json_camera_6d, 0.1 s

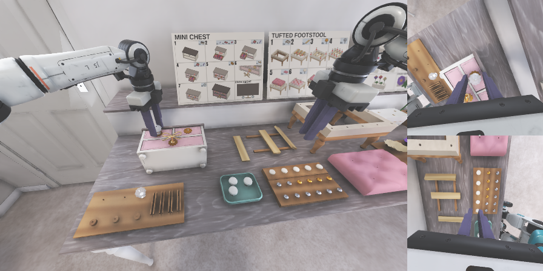R 321 -7 420, 0 74 67, -1 67 -74, 17. L -185 -26 536, 0 74 67, 20 -66 73, 45. Base. Head 0 42. Camera 489, 0 -74 -67
{"right": {"position": [0.321, -0.007, 0.420], "rotation": [1.000, 0.004, -0.005, -0.006, 0.674, -0.738], "gripper": 0.017}, "left": {"position": [-0.185, -0.026, 0.536], "rotation": [-0.980, -0.134, 0.148, 0.200, -0.657, 0.727], "gripper": 0.045}, "base": [0.000, 0.000, 0.000], "head": [0.002, 0.734]}

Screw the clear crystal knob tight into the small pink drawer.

{"right": {"position": [0.321, -0.007, 0.420], "rotation": [1.000, 0.004, -0.005, -0.006, 0.674, -0.739], "gripper": 0.017}, "left": {"position": [-0.185, -0.026, 0.536], "rotation": [-0.983, -0.123, 0.137, 0.184, -0.658, 0.730], "gripper": 0.045}, "base": [0.000, 0.000, 0.000], "head": [0.001, 0.734]}
